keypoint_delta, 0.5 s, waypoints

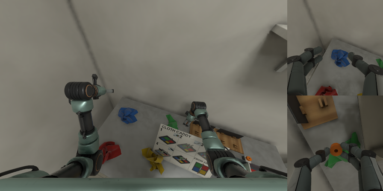R 367 765 368, 0 100 1, -60 1 -80, 21, tips 0 -19 145, 12 20 146, -12 19 146. L -239 428 413, 0 72 69, 100 0 0, 59, tips 0 39 146, 12 -38 147, -12 -38 147. Base. Head 0 49. Camera 1700, 0 75 66, 100 0 0

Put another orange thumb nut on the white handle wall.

R500436501490499486508499511t500504499i500495499m500497499 L500500500505500500496500500t500500500i500500500m500500500 B500500500
